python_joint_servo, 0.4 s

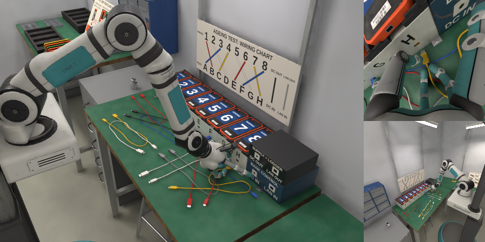R joints 22 53 110 144 25 16, 653 -173 21, 64 0 -76, -76 -1 -64, 20, tips 0 -18 145, 110 -36 131, 11 14 145, -11 14 145, -110 -36 131. Torso joints 737. Base. Camera 53 -894 861, 41 71 -57, 86 -50 -1
arm.servo_j([0.385, 0.919, 1.914, 2.514, 0.430, 0.274])
arm.gripper.move(0.020)
arm.move_thumb(0.000, -0.018, 0.145)
arm.move_index(0.110, -0.036, 0.131)
arm.move_middle(0.011, 0.014, 0.145)
arm.move_ring(-0.011, 0.014, 0.145)
arm.move_little(-0.110, -0.036, 0.131)
torso.move(0.737)
base.move(0.000, 0.000, 0.000)

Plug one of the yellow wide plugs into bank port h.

arm.servo_j([0.386, 0.929, 1.912, 2.522, 0.435, 0.264])
arm.gripper.move(0.015)
arm.move_thumb(0.000, -0.015, 0.144)
arm.move_index(0.101, -0.033, 0.139)
arm.move_middle(0.009, 0.013, 0.144)
arm.move_ring(-0.008, 0.012, 0.144)
arm.move_little(-0.100, -0.033, 0.139)
